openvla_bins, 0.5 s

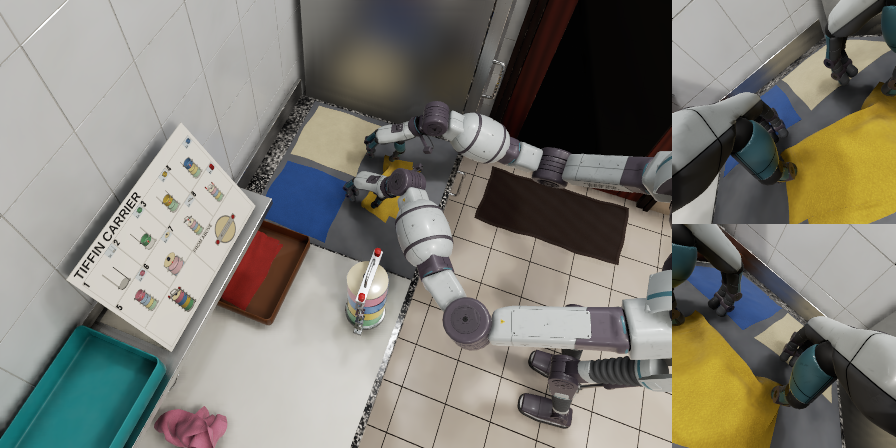R 160 -239 1864, -16 46 88, -97 -25 -5, 50, tips 21 23 153, 30 93 154, 6 93 155. L 95 -84 1782, -10 47 88, 86 48 -16, 50, tips 21 -23 153, 30 -94 155, 5 -93 154. Base. Camera 1519, 0 -51 -86

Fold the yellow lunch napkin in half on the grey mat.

138 135 119 133 115 130 106 128 128 128 128 128 128 128 128 128 129 123 123 135 117 144 108 128 128 128 128 128 128 128 128 128 128 128 128
